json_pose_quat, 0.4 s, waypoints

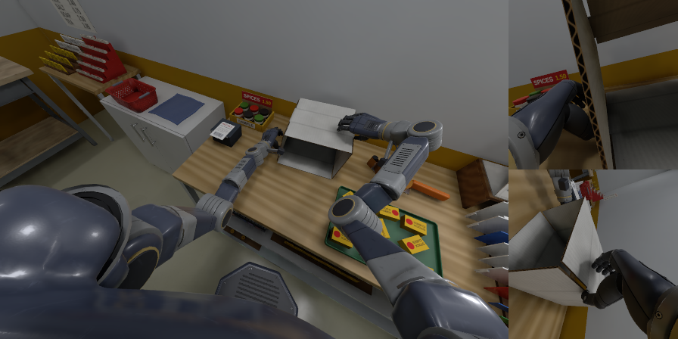R 701 -190 193, 62 6 -78, 19 95 23, 55, tips 17 17 124, 20 89 125, 4 85 125, -12 86 122, -28 88 110. L 751 82 30, 58 -39 -72, -81 -17 -56, 49, tips 20 -13 124, 21 -78 125, 4 -78 125, -12 -79 122, -27 -80 110. Base. Head 17 54. Camera 102 22 655, 56 17 -81, 30 -96 0
{"right": {"position": [0.701, -0.190, 0.193], "rotation": [0.324, 0.128, 0.934, 0.078], "gripper": 0.055, "thumb": [0.017, 0.017, 0.124], "index": [0.020, 0.089, 0.125], "middle": [0.004, 0.085, 0.125], "ring": [-0.012, 0.086, 0.122], "little": [-0.028, 0.088, 0.110]}, "left": {"position": [0.751, 0.082, 0.030], "rotation": [0.062, -0.671, 0.640, -0.369], "gripper": 0.049, "thumb": [0.020, -0.013, 0.124], "index": [0.021, -0.078, 0.125], "middle": [0.004, -0.078, 0.125], "ring": [-0.012, -0.079, 0.122], "little": [-0.027, -0.080, 0.110]}, "base": [0.000, 0.000, 0.000], "head": [0.300, 0.945]}

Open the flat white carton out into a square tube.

{"right": {"position": [0.708, -0.137, 0.185], "rotation": [0.316, 0.140, 0.937, 0.047], "gripper": 0.056, "thumb": [0.019, 0.012, 0.125], "index": [0.022, 0.083, 0.125], "middle": [0.004, 0.086, 0.125], "little": [-0.027, 0.088, 0.110]}, "left": {"position": [0.754, 0.109, 0.050], "rotation": [0.060, -0.671, 0.638, -0.373], "gripper": 0.054, "thumb": [0.023, -0.010, 0.125], "ring": [-0.012, -0.078, 0.122]}, "base": [0.000, 0.000, -0.001]}
